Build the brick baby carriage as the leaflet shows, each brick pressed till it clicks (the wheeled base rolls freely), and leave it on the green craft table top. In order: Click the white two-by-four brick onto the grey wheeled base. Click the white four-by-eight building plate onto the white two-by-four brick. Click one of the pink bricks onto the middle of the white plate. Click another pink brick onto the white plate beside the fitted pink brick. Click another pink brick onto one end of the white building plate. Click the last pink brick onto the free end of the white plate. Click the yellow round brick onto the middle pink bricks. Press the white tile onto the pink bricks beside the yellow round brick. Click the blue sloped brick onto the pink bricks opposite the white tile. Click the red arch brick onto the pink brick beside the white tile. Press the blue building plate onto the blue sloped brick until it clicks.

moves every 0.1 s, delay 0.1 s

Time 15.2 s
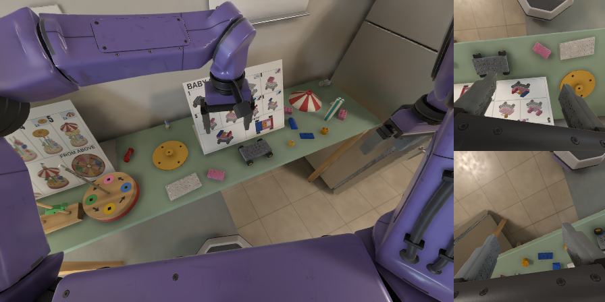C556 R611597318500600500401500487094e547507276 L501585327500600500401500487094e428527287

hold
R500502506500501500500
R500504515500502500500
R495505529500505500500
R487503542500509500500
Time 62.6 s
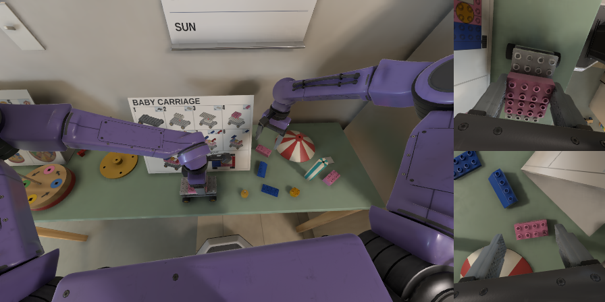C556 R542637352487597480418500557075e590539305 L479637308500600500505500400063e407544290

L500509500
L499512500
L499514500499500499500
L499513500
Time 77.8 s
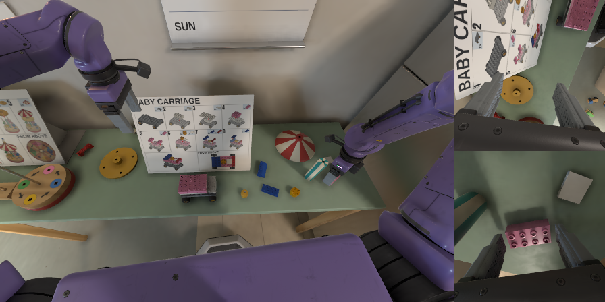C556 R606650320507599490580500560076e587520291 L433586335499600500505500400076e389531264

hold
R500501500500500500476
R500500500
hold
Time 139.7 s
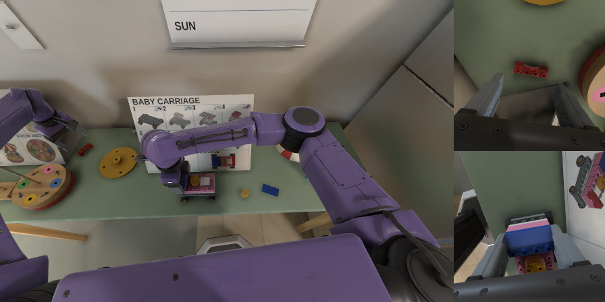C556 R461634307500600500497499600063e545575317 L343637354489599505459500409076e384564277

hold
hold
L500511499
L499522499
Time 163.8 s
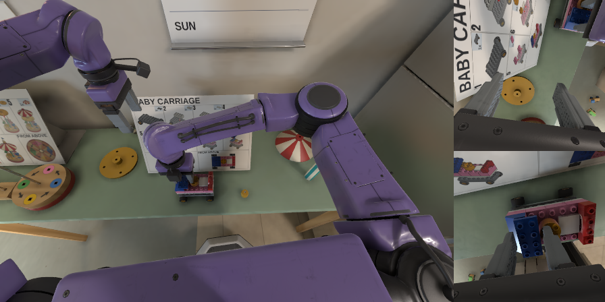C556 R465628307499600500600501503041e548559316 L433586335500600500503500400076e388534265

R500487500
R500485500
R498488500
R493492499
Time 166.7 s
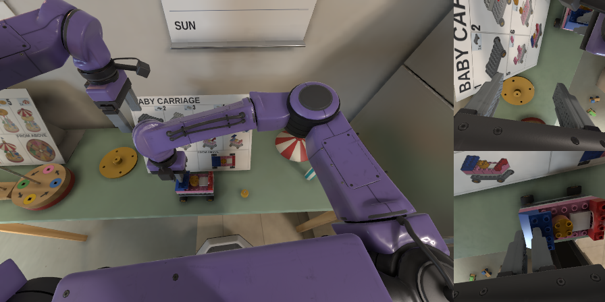C556 R460626307500600500600500503013e543558315 L433586335500600500503500400076e388534265

hold
R500497499
hold
R500499500
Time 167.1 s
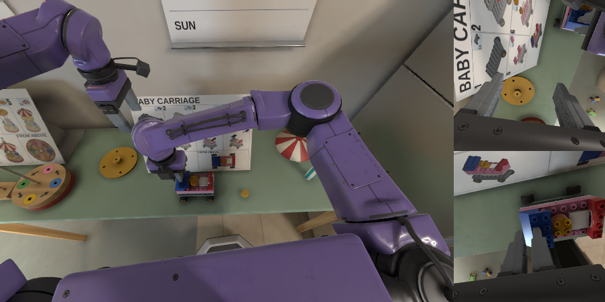C556 R460625307500600500600500503013e543558315 L433586336500600500503500400076e388534265

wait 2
R500491500e501498500
R501482500500500500507e501493499
R504475502e506488499
R510474503500500500516e511487500
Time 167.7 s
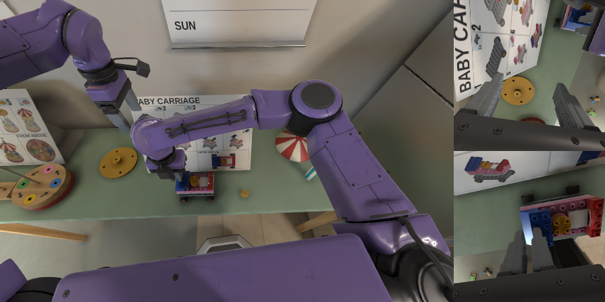C556 R460623307500600500600500503021e543557315 L433586335500600500503500400076e388534265

R521479508e520489502
R532485512500500500518e531492504
R545494518e545498506
R555501522499500500505e554502505
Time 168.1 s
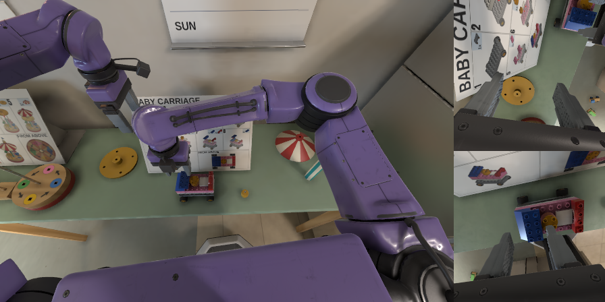C556 R465616309499600500600501503055e549553315 L433586336500600500503500400076e388534265

R562506525e561507503
R565508526e564509499
R566509526500500499500e564510495
R565509525e562511491
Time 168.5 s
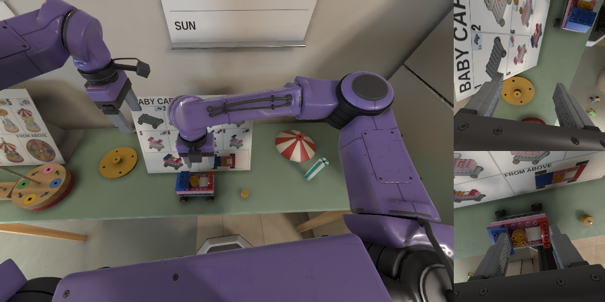C556 R483617317499600500600501503060e567555317 L433586335500600500503500400076e388534265

R561509523e554513489
R554508521
R543507516
R532505512
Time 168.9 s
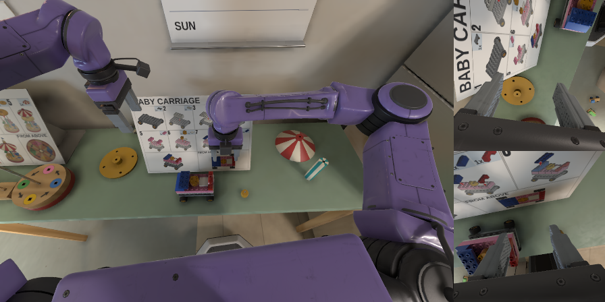C556 R504620325499600500600501503060e588559313 L433586335500600500503500400076e387534265

R519503507
hold
hold
hold
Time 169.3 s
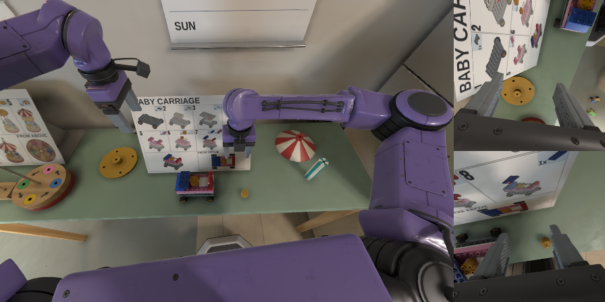C556 R510621327499600500600501503060e592560311 L433586335500600500503500400076e387534265

hold
hold
hold
hold
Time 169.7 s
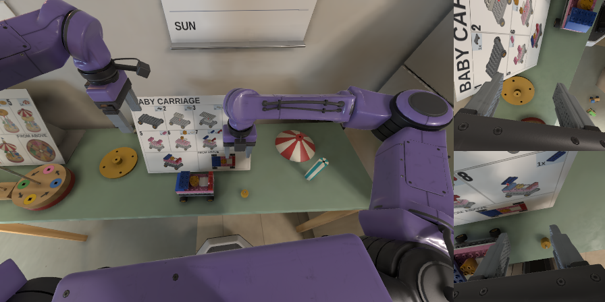C556 R510621327500600500600500503060e592560311 L433586335500600500503500400076e388534265

hold
hold
hold
hold
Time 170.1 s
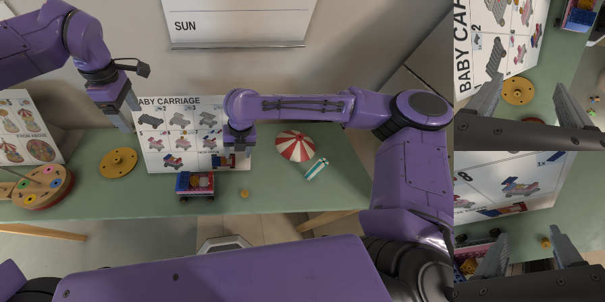C556 R510621328500600500600500503060e592560311 L433586335500600500503500400076e388534265

done
